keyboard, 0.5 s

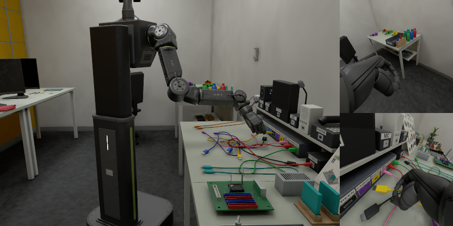R 426 358 1111, 46 89 4, 10 0 -100, 0, tips 15 33 90, 16 44 92, 5 38 53, -8 35 48, -18 35 43. L -309 143 1892, 46 87 -20, -40 0 -92, 0, tips 14 -36 90, 16 -46 92, 5 -37 57, -8 -35 51, -18 -34 46. Base. Camera 404, 0 22 97, 100 1 0

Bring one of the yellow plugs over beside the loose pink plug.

R> a22 w68 i1 q30 l2
